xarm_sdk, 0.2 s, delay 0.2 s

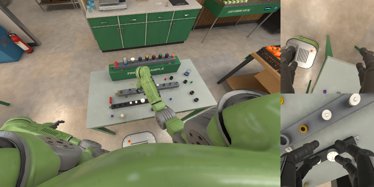R 485 -101 924, 1 -1 -100, -44 -90 1, 31, tips 18 -24 147, 18 23 147, -18 24 147, -18 -24 147. L 247 492 968, 0 0 -100, 94 33 0, 126, tips 18 74 147, 18 -74 147, -18 -74 147, -18 74 147. Base. Head -10 62. Camera 95 -10 1639, 46 -8 -88, -18 -98 0
right.set_servo_cartesian([484.8, -101.1, 924.4, 179.6, -0.5, -26.1])
right.set_gripper_position(208)
right.move_thumb(18.4, -23.6, 146.9)
right.move_index(18.4, 23.3, 146.6)
right.move_middle(-18.4, 23.7, 146.8)
right.move_ring(-18.4, -23.6, 146.6)
left.set_servo_cartesian([247.0, 491.6, 968.1, 179.9, 0.1, 109.5])
left.set_gripper_position(850)
left.move_thumb(18.4, 74.0, 146.6)
left.move_index(18.4, -74.1, 146.5)
left.move_middle(-18.4, -74.1, 146.5)
left.move_ring(-18.4, 74.1, 146.5)
base.move(0.0, 0.0, 0.0)
head.move(-10.3, 61.9)

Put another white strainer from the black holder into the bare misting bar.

right.set_servo_cartesian([439.0, -12.1, 922.6, 179.9, 0.0, -37.5])
right.set_gripper_position(210)
right.move_thumb(18.4, -22.8, 146.9)
right.move_index(18.4, 23.6, 147.0)
right.move_middle(-18.4, 23.9, 146.7)
right.move_ring(-18.4, -23.8, 146.5)
left.set_servo_cartesian([247.4, 491.5, 968.0, 179.9, 0.1, 109.5])
head.move(-10.4, 61.8)
